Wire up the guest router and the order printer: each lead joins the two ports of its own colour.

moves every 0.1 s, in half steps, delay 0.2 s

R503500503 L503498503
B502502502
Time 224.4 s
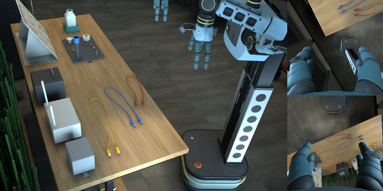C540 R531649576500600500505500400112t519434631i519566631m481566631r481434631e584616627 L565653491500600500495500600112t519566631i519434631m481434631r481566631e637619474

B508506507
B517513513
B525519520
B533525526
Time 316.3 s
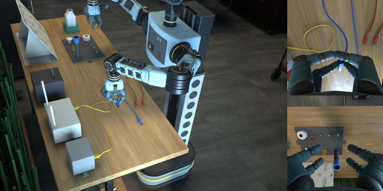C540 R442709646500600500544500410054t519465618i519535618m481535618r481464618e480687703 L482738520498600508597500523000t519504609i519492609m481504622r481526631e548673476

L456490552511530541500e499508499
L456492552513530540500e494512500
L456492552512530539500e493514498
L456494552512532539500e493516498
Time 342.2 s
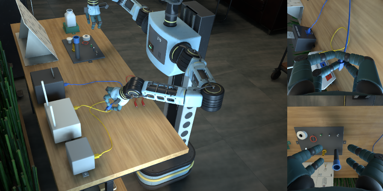C540 R442709646500600500544500410054t519465618i519535618m481535618r481464618e480687703 L478734509446572543572566479000t519506609i519493609m481505621r481526632e583688472

L467514500509530538500
L467516500510530540500
L465522500510530540500
L461530496509528538500
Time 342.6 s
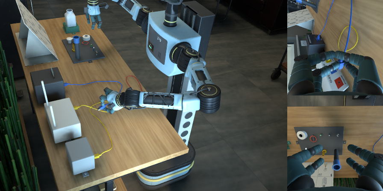C540 R442709646500600500544500410054t519465618i519535618m481535618r481464618e480687703 L472735509441557557552581472000t519506609i519493609m481505621r481526632e580690471

L451544489508522531500e436548499
L444554481504514521500e432556504
L447546479502506511500e438552507
L454530480e449538507
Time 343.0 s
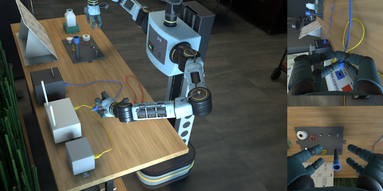C540 R442709646500600500544500410054t519465618i519535618m481535618r481464618e481687703 L465740509441541569529591470000t519506609i519493609m481505621r481526632e571695471

L471512486500500503500e470526506
L486504494e484514504
hold
hold
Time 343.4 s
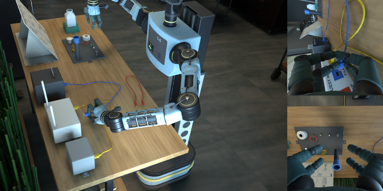C540 R442709646500600500544500410054t519465618i519535618m481535618r481464618e481687703 L457746505442537572523593471000t519506609i519493609m481505621r481526632e563702472

hold
hold
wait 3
L490498495
L478498491499502501500e476516506
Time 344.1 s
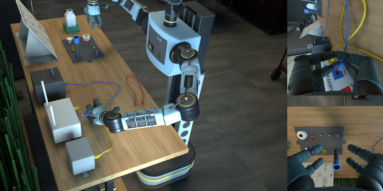C540 R442709646500600500544500410054t519465618i519535618m481535618r481464618e481687703 L457746505441537572523593471000t519506609i519493609m481505621r481526632e562703472

L471498489e471518508
L475498491e474518508
L482498492e481514506
L489498494e489512505
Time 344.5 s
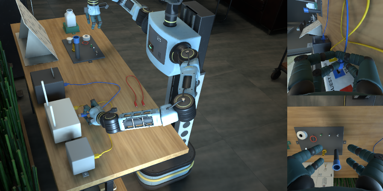C540 R442709646500600500544500410054t519465618i519535618m481535618r481464618e481687703 L454746504442538572523593470000t519506609i519493609m481505621r481526632e559704472

L493500496e490510504
L494500497e493510504
L494498497e493510504
L494498497e493510504
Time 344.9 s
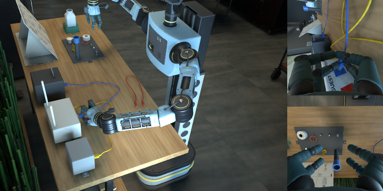C540 R442709646500600500544500410054t519465618i519535618m481535618r481464618e481687703 L451746503442538572522593470000t519506609i519493609m481505621r481526632e557706473

Le496512504
L497500497
L494500497
L494500497e494514505
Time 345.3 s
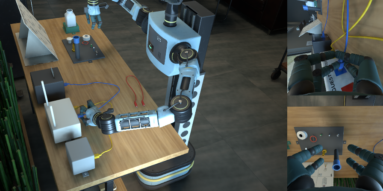C540 R442709646500600500544500410054t519465618i519535618m481535618r481464618e481687703 L450746502442538572523593470000t519506609i519493609m481505621r481526632e556708474

L493498498
L493500498
hold
hold
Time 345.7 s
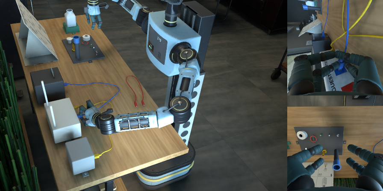C540 R442709646500600500544500410054t519465618i519535618m481535618r481464618e480687703 L449746502442538572523593470000t519506609i519493609m481505621r481526632e555710474

hold
hold
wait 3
Lt500499500i500499500m500502498r500514500
Lt500499500i500499500m500503498r500518500
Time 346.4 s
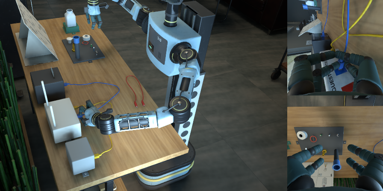C540 R443709646500600500544500410054t519465618i519535618m481535618r481464618e480687703 L449746502442538572523593470000t519506609i519493609m481505621r481526632e555710475

Lt500500499i500501500m500503498r500519500
Lt500500499i500501500m500503498r500512499
Lm500504498r500499500
Lr500494500
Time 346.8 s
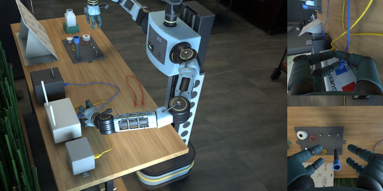C540 R442709646500600500544500410054t519465618i519535618m481535618r481464618e480687703 L448746502442538572523593470000t519506609i519492610m481506620r481542632e555710475

Lt500499500r500493500
Lr500495500
hold
Lm500502499
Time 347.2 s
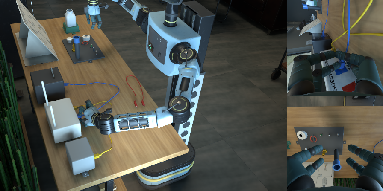C540 R442709646500600500544500410054t519465618i519535618m481535618r481464618e480687703 L448745502442538572522593470000t519506609i519492610m481507620r481539632e555710475

hold
Lm500501499
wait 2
L509496492493500498500t500515499i500486499m500478491r500486483
L515492486485500495500m500465481r500487480
L516488488473500492500m500469483
L516486493465500489500t500505500m500486493r500494485
L513488499458498487500m500499501r500497493
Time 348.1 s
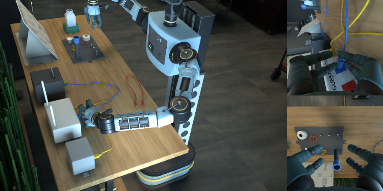C540 R442709646500600500544500410054t519465618i519535618m481535618r481464618e480687703 L449745501442541571523591467016t519516609i519484609m481491614r481527622e555709474

L510490502455498484500
L507492504452498484500m500501503
L507494507451498483500
L507496510451500483500
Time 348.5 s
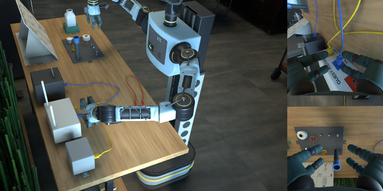C540 R442709646500600500544500410054t519465618i519535618m481535618r481464618e481687703 L451744500445559560530580448026t519521609i519479609m481478607r481522609e557703472

L504498513452500484500
L502502511452500484500
L501506513452498484500
L501510510451498486500
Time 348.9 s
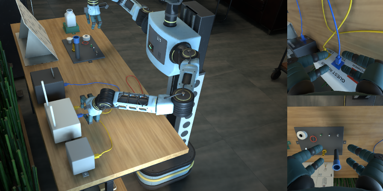C540 R442709646500600500544500410054t519465618i519535618m481535618r481464618e480687703 L452744501452577541537560429027t519521609i519478609m481479609r481522609e555697472

L501514510451498486500
L501516507451498486500e449474515
L501520507452498484500e443476521
L501522504455498484500
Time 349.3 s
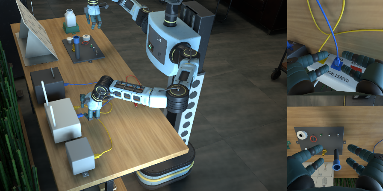C540 R442709646500600500544500410054t519465618i519535618m481535618r481464618e480687703 L452746502459589517541535416027t519521609i519478609m481479609r481522609e549693473

L501524501459500486500
L500526497469500491500
L500528494480500494500
L502520496
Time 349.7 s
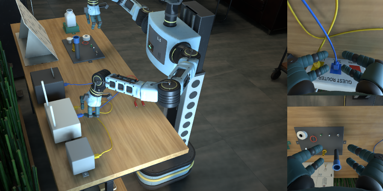C540 R442709646500600500544500410054t519465618i519535618m481535618r481464618e480687703 L452750502467594493544509411027t519521609i519478609m481479609r481522609e541690476

L503512497
hold
hold
hold
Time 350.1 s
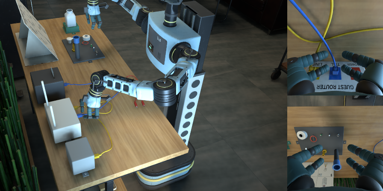C540 R442709646500600500544500410054t519465618i519535618m481535618r481464618e481687703 L452754502469594485544500410027t519521609i519478609m481479609r481522609e538690478

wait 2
L501498499t500495500i500505500m500505500r500495500
hold
Lt500495500i500505500m500505500
L501498499t500495500i500505500m500505500r500495500
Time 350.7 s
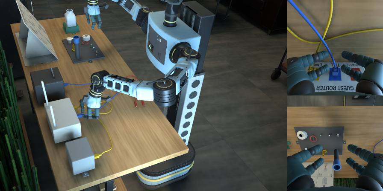C540 R442709646500600500544500410054t519465618i519535618m481535618r481464618e481687703 L452754501469594485544500410023t519519609i519480609m481481609r481520609e538690478

Lt500495500i500505500m500505500r500495500
Lt500495500i500505500m500505500
Lt500495500i500505500m500505500r500495500
Lt500495500i500505500m500505500r500495500
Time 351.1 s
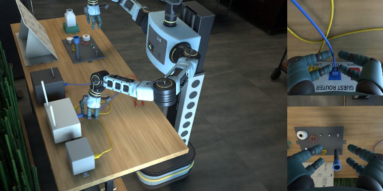C540 R442709646500600500544500410054t519465618i519535618m481535618r481464618e481687703 L452754501469594485544500410011t519513609i519486609m481486609r481514609e538690478

Lt500495500i500505500m500505500
Lt500495500i500505500m500505500r500501500
Lt500495500i500505500m500500499
Lt500498499i500501499m500501499r500499499
